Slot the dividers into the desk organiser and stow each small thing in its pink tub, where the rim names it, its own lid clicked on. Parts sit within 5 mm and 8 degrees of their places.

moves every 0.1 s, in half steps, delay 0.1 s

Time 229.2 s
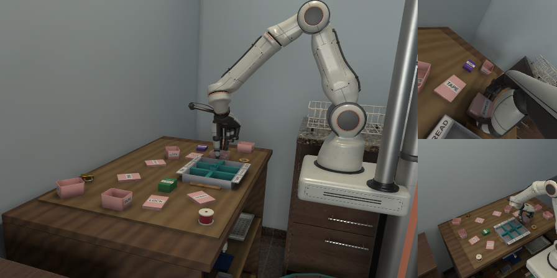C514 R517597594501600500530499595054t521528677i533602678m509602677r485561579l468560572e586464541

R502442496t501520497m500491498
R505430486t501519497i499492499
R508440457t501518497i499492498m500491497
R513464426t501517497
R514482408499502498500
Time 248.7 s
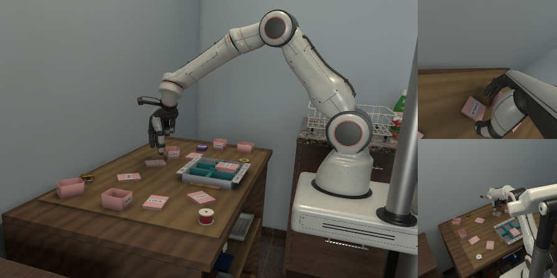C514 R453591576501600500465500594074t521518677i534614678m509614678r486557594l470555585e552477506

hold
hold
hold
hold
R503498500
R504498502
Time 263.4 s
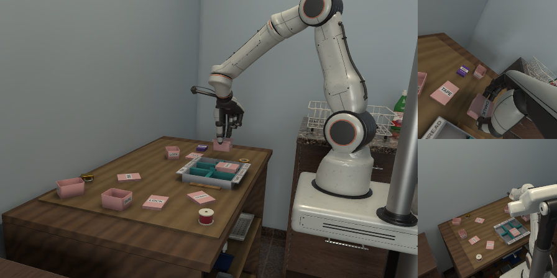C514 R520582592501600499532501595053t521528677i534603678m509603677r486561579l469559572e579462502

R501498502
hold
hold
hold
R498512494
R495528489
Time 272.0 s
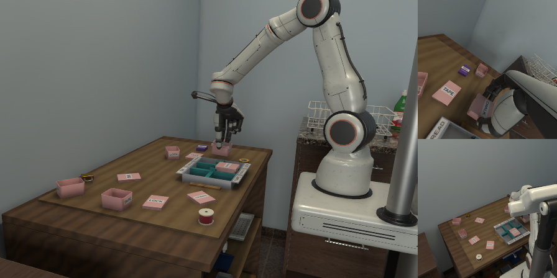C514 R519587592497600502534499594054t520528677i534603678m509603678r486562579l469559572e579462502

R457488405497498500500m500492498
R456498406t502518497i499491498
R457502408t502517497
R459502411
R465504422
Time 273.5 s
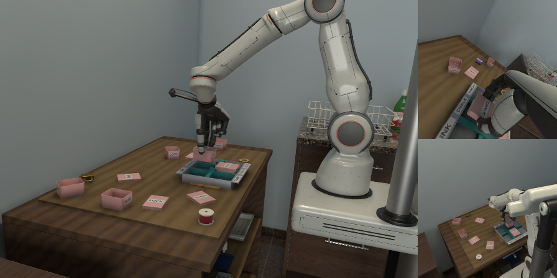C514 R501582555497600500532501595055t520527677i534603678m509603678r486562579l469559572e578460490

R494544502
R500550500
R504542499
R503526500
R500516500
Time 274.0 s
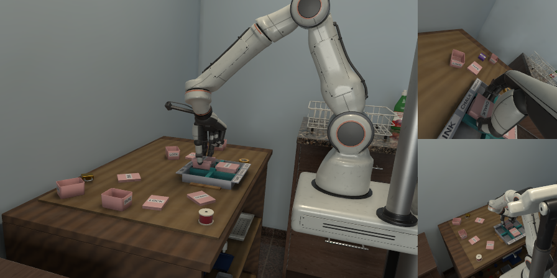C514 R500593555502600499532500595055t520527677i534603678m509603678r486562579l469559572e569464493

R502510499
R503506500
Rt500516497
hold
hold
Rt500508499i500496499m500496499
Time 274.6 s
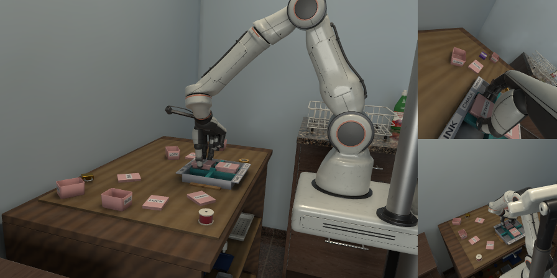C514 R500596555501600500532500595055t520527677i534602678m509603678r486562579l469559572e568465494

Rt501500500i500501500m500499500
Rt500499500m500501500
R502498499t500499500i500502500m500502500
Rt500499500i500502500m500503500
Rt500498500i500503500m500503500
Rt501497500i500505500m500504500r500498505l501498505
Rt501499500l500498504
Rm500502500r500497509l501497508
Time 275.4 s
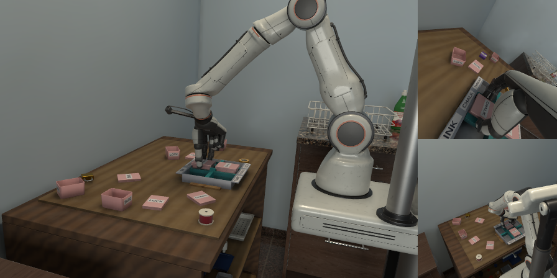C514 R500596555501600500532500595064t521522677i534608678m509608678r486560582l469558574e568465494

Rt500501500r500499506l500499504
Rr499501505
Rr500500503l500500502
R503488500r500500503
R503472500l501500502
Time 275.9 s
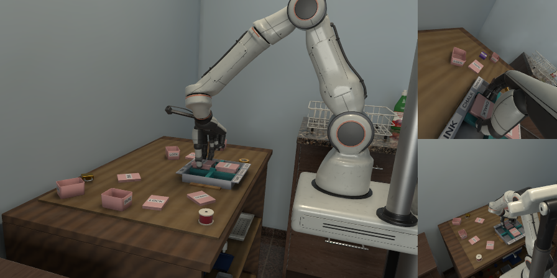C514 R500596555501600500532500595065t521523677i534609678m509609678r486559590l469556581e568465494

R515466511t500501500r500499502l501500502
R540470530500496500500l501500502
R560482548500492500500r500499501l500500502
R570490555500492500500r500499501l500499502
R574496557500492500500
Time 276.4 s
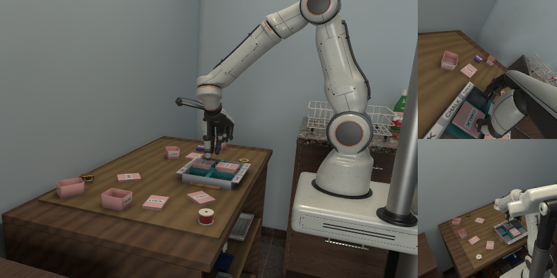C514 R509589563501600499528500596064t521524677i534610678m509609678r486558593l469556584e576461493

R577498560503492500500
R577498560503492500500l501500500
R577498560503492500500
R574498557503492500500
R571500557502492499500
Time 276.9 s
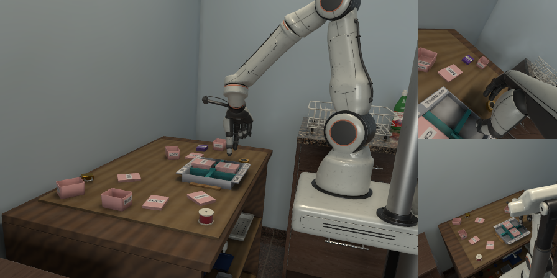C514 R528589578500600499520501598064t521524677i534610678m509609678r486557594l470555585e588458494

R563502548502494499500
R549506536503496500500
R532506524504498499500
hold
R501498502502500499500
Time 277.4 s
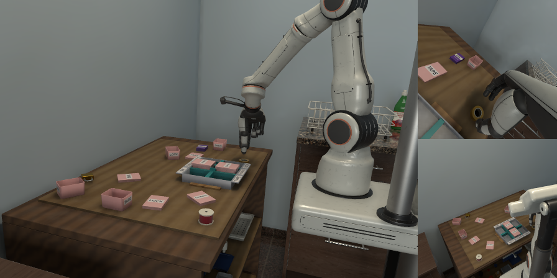C514 R543590590500600499514501599064t521524677i534610678m509609678r486557594l470555584e592458495

hold
hold
hold
R502514496t500505500i500495500m500495500
R505532494t501505499i500497499m500498499r500500499
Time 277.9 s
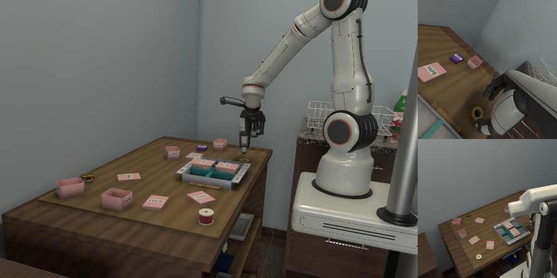C514 R543590590500600500515500599064t521524677i534609678m509609678r486557594l470555584e592458495

R505546494t500502500i500498500m500498500r499500500
R502548496t500502500i500498500m500499500r499500500
R502540499t500506500i499496500m500496500r500500498l500501498
R502528499t500501500i500499500m500499500r501500500l500501500
R502518499i500499500m500499500l500500501
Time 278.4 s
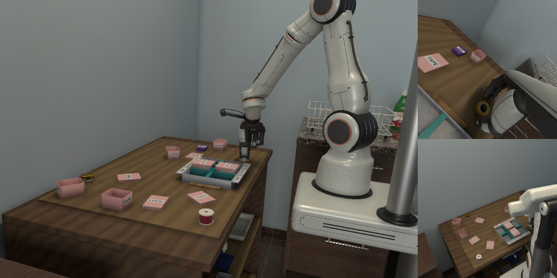C514 R544602589501600499514501599051t521531677i533604678m509604678r486557593l470556583e587460501

R500510500i500501500r500500501
R500504500
hold
hold
Rt500506500i500495500m500495500
hold
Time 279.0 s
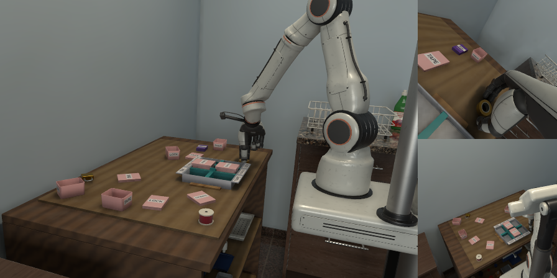C514 R544604589500600499514500599054t521529677i533604678m509604678r486557594l469555585e586461503

Rm500495500
Rt500504500i500495500m500495500
Rt500504500m500495500
Rt500504500i500495500m500495500
Rt500500499i500495500m500499500
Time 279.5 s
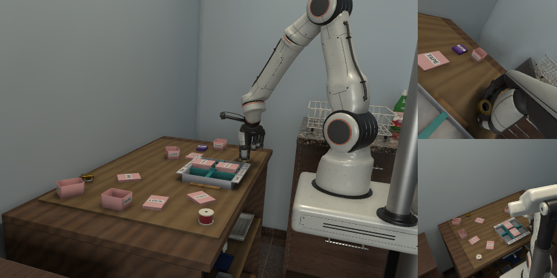C514 R544604589500600500514500599039t521536677i533596678m509596678r486557594l469555585e586461503

Ri500495500m500501500
Rt500505499i500500499m500498499l501500499
Rt500507499r500501497l501501497
R502488499r500500496l501500496
R502470499t500504500i500498500r500500496l500500496
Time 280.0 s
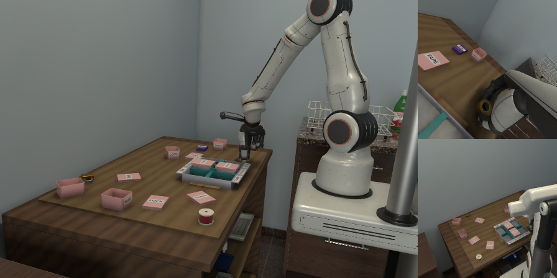C514 R544604589500600499515500599037t521537676i534596678m509595678r486557592l470556583e586461503

R495448494500498500500r500501496l500500497
R484430482500494500500l500501497
R467434462500486500500
R445458439499478498500
R433484425499474498500
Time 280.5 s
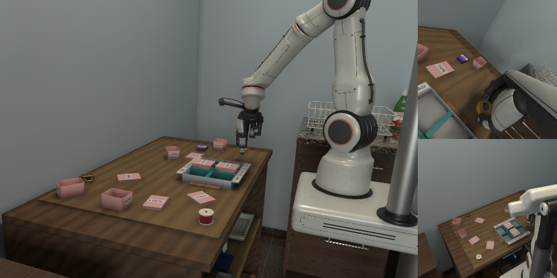C514 R539589583500600501507499600037t521537677i534595678m509595678r486558587l470557578e593457492

R426498420497472500500
R426500420497472502500
R426502420497472502500
R426502420497470500500
R426502420496470501500
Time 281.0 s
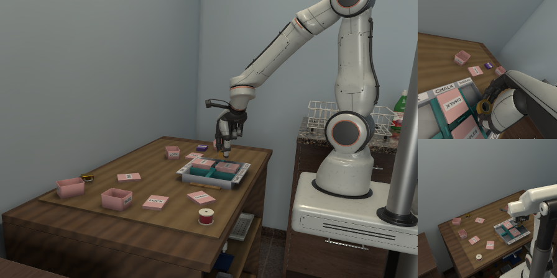C514 R518588561501600501481499598037t521537677i534595678m509595678r486558587l470557578e595457487

R426500420497472502500
R426500420497470502500
R428502419496470501500
R426502420497472502500t501504499r499501499
R425500418497472502500
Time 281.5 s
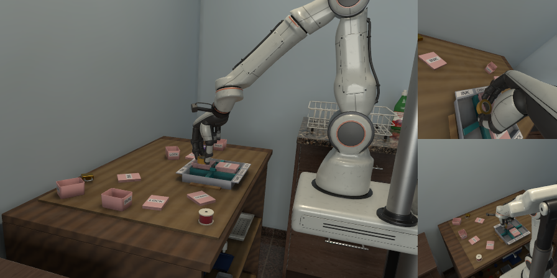C514 R498588540501600501456500590037t521537677i534595678m509595678r486558587l470557578e592457485

R425500418497470502500
R426500420497470502500
R426500420498470501500
R426500420498472501500
R426500420496472501500
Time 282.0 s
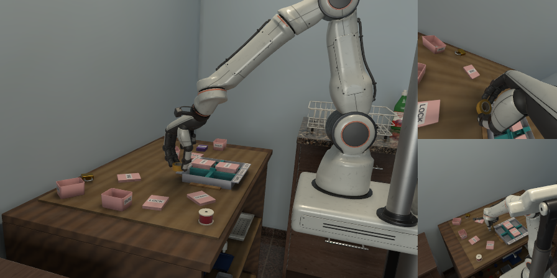C514 R477588518501600501434500575037t522537677i534595678m509595678r485559586l469557578e583458484

R426500420497470502500
R428498422497470502500
R426498420497472502500
R426498420497472502500
R429498420498472501500
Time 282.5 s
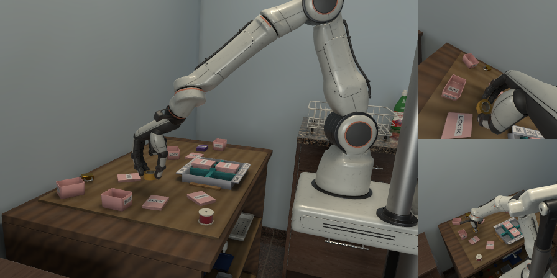C514 R456589496502600500416501555037t522537677i534595678m509595678r485559586l469557578e572462481

R429498423500472503500
R438498432498474504500
R450498445497480502500
R466498463497486502500
R485498483
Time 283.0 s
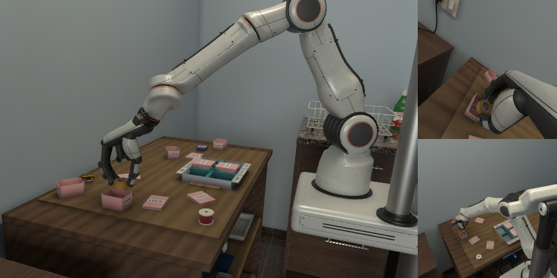C514 R439589478502600500406502535037t522537677i534595678m509595678r485559586l469557578e560468478

hold
hold
hold
hold
hold
R504498502
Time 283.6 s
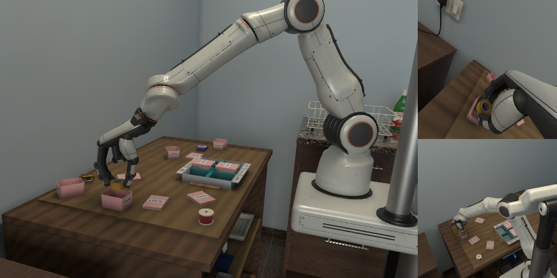C514 R438589477501600499406501533037t522537677i534595678m509595678r485559586l469557578e559468477

hold
hold
hold
R496508508501502502500
R492520513
R494526509
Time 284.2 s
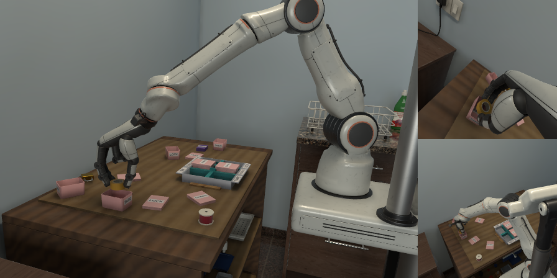C514 R438589477501600500406501533037t522537677i534595678m509595678r485559586l469557578e558469477

R501522504
R504514502
hold
hold
Rt501503500
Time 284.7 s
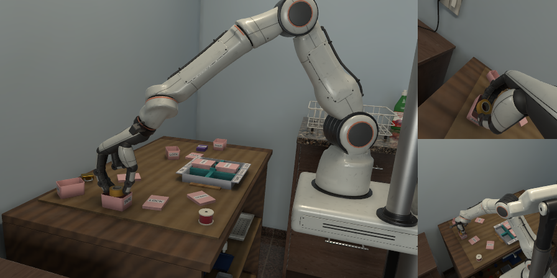C514 R437595479501600500406501534037t522537677i534595678m509595678r485559586l469557578e555471478

Rt500501500i500499500m500499500
Rt500499500i500501500m500501500
R501498502t500499500i500502500m500502500
Rt500498500i500502500m500502500
Rt500497500i500503500m500503500
Rt500493500i500506500m500506500r500500501l500500501
